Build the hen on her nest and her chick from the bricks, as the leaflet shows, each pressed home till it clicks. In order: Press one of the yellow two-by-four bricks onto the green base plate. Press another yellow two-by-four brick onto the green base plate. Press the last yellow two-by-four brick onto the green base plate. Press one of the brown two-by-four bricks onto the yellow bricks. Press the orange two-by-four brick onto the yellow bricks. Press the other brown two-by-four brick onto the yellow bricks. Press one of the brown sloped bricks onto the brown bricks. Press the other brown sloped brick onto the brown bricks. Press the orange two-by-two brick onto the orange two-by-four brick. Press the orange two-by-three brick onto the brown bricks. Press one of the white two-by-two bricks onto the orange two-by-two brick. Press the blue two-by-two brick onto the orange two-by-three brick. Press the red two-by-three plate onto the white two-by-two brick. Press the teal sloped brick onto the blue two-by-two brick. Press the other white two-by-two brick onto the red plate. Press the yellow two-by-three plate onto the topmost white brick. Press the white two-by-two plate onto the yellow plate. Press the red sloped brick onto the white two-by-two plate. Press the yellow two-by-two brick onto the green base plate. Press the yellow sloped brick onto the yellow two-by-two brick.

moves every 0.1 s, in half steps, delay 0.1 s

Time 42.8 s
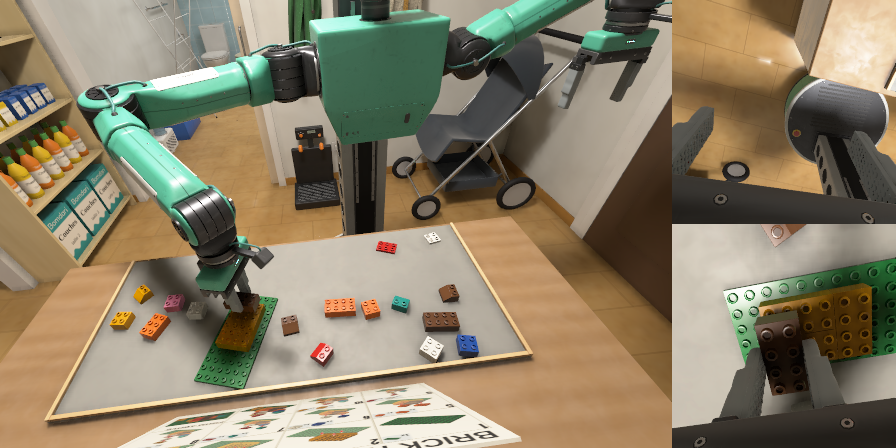C540 R441628344500600500483500401030e378553409 L626564413500600500402500483110e672509495

hold
R504498502
hold
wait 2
R503506501
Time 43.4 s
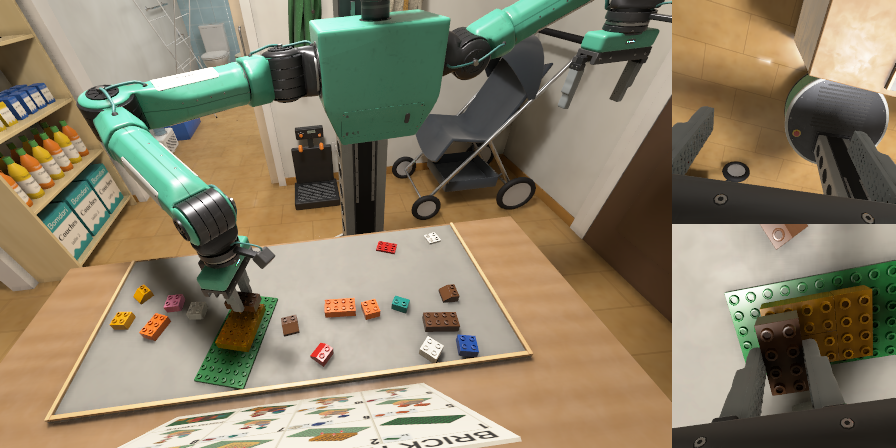C540 R442628344500600500483500401030e379553408 L626564413500600500402500483110e672509495

R504514500
R504516500
R500512500
R495504503
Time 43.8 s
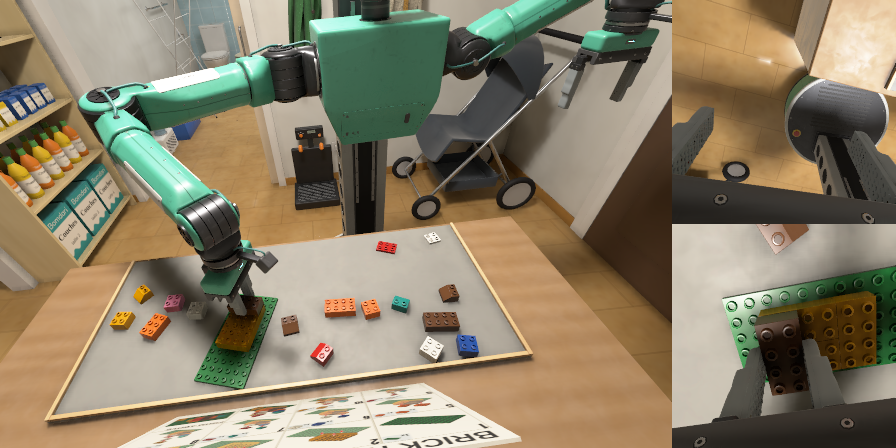C540 R443631343500600500483500401030e379553407 L626564413500600500402500483110e672509495

R493502504
R499502503
R504500502
R502500503
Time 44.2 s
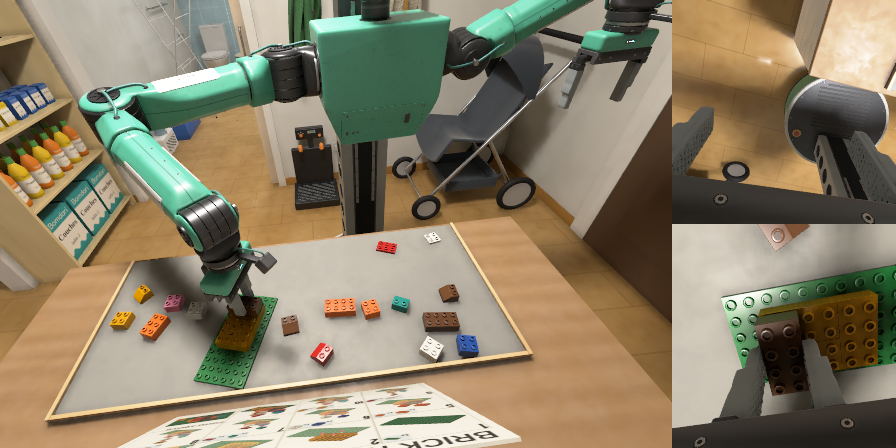C540 R442631343500600500483500401030e379554408 L626564414500600500402500483110e672509495

R496502505
R497514502
R500526500
R500528500
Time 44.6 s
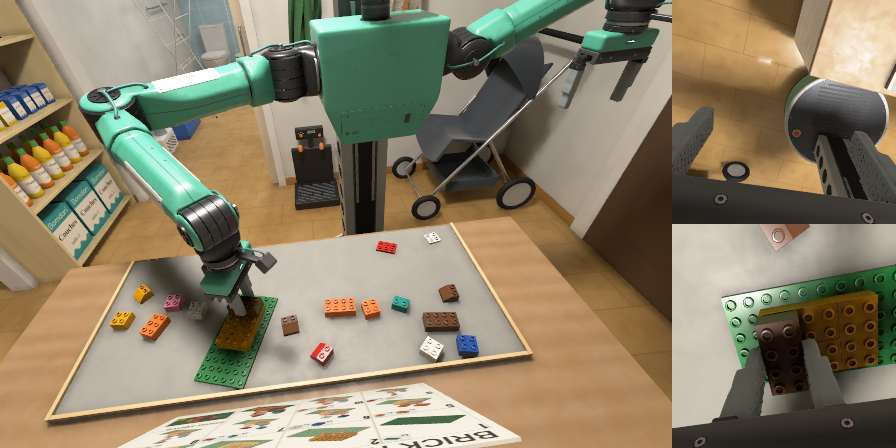C540 R442631343500600500483500401030e379554408 L626564414500600499402500483110e672509495

hold
hold
hold
R499512503
R499502503500498500512
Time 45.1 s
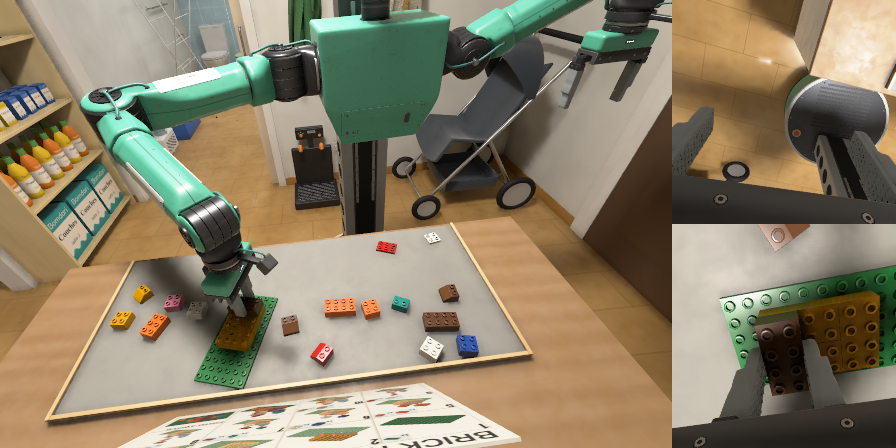C540 R442632343500600500483500401030e379554407 L626564414500600499402500483110e672509495

R499500503
hold
hold
R502492503
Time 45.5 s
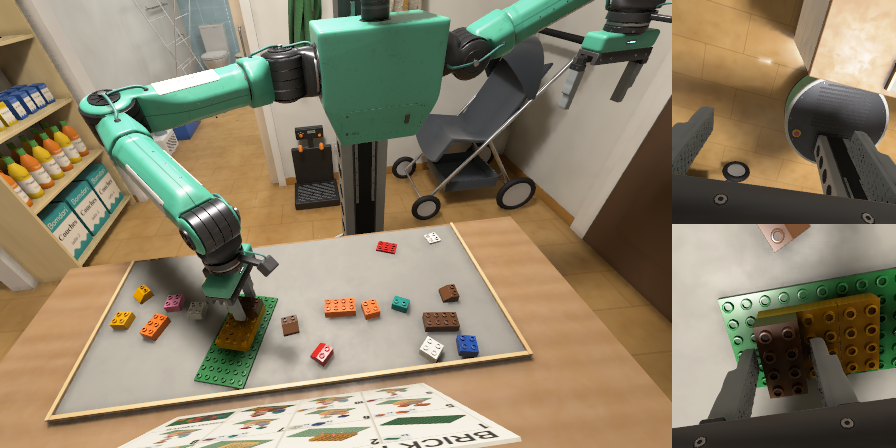C540 R442633343500600500484500401042e379554407 L626564413500600500402500483110e672509495

R503476501
R512460500500500500508e506482494
R544456503500496500500
R581464505500490500500
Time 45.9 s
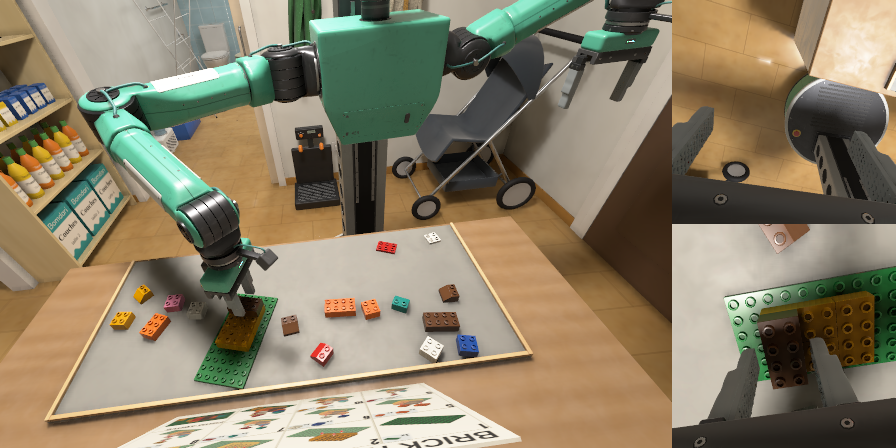C540 R443628343500600500484500401048e379553407 L626564413500600500402500483110e672509495

R608476505500486500500
R621484504500486500500
R624494505500486500500e574496427
R616502504500486500500e576496433
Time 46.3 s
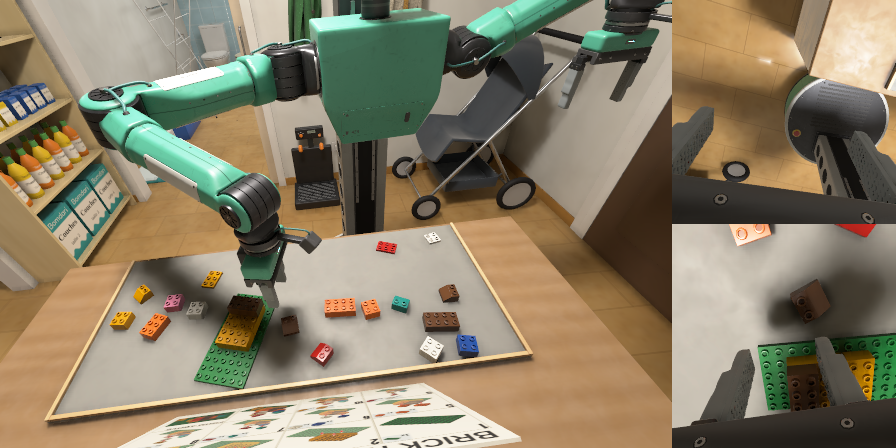C540 R460623344500600500491500400050e389551396 L626564413500600500402500483110e672509495

R600512505500488500500e572500442
R581520505500490500500
R556526502499492498500
R533532503
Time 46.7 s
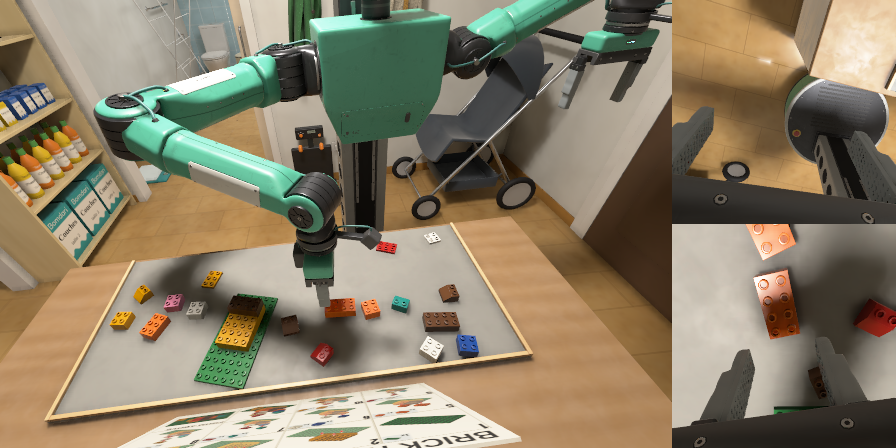C540 R486625344499600500501500400050e404551384 L626564413500600500402500483110e672509495

R514522503
hold
hold
hold
hold
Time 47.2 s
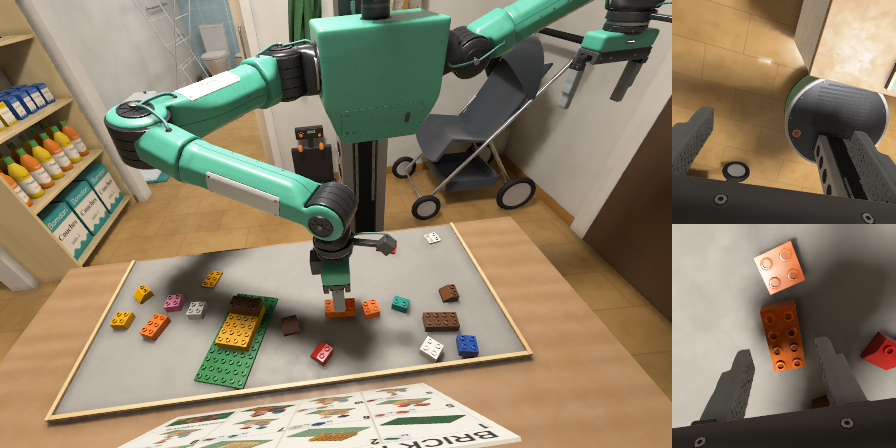C540 R490629345500600500503500400050e408553381 L626564413500600500402500483110e672509495

hold
R496500500
hold
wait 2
R499510503500498500500
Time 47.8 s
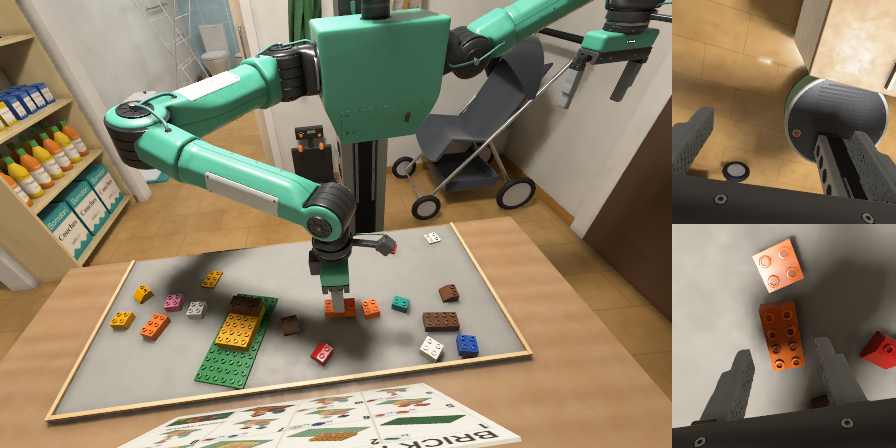C540 R490630344500600500503500400050e408553382 L626564413500600500402500483110e672509495

R499522503
R499534503
R500536500
R500528500
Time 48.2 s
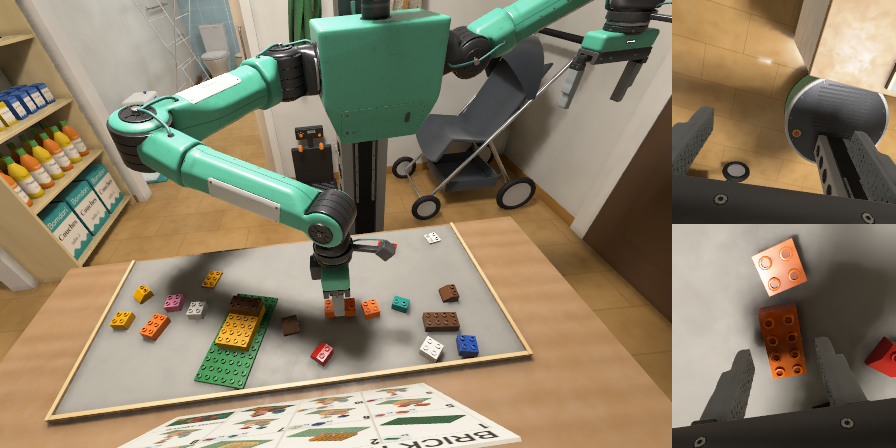C540 R490634345500600500504500400050e408556381 L626564413500600500402500483110e672509495

R498516501500500500468
hold
hold
hold
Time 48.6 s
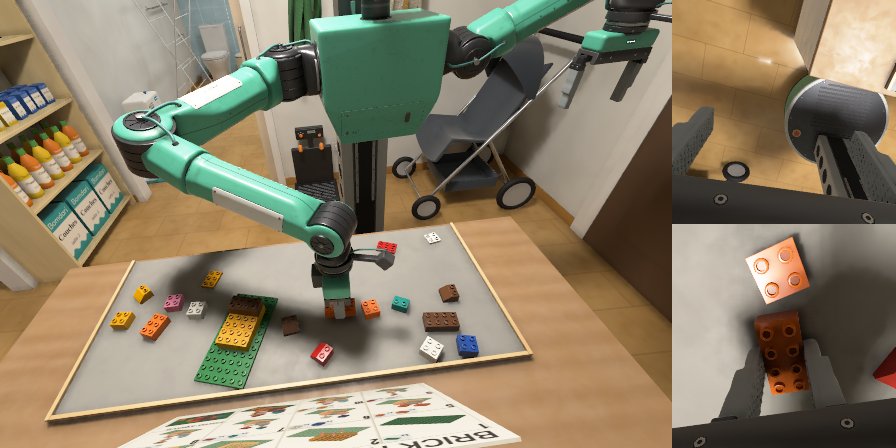C540 R490638344500600500504500400031e409558381 L626564413500600500402500483110e672509495

R499494503
R499476503
R493456500
R465446489500504500500
